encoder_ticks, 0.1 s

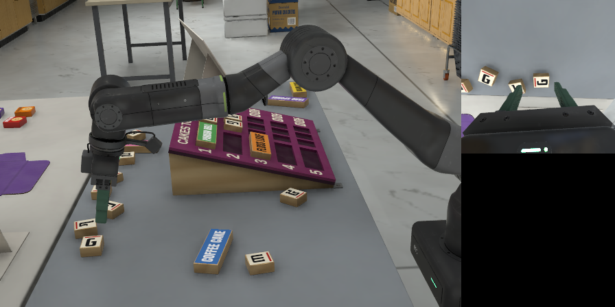R joints -8 62 30 -1 77 0, 823 31 891, 20 1 -98, -13 99 -2, 66. Torso joints 346. Base. Camera 547 1097 1424, 2 -93 -38, -100 0 -5
1962,2753,2389,2034,2920,2053,66,346,0,0,2048

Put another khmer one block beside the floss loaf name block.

1955,2813,2305,2034,2938,2097,66,346,0,0,2048
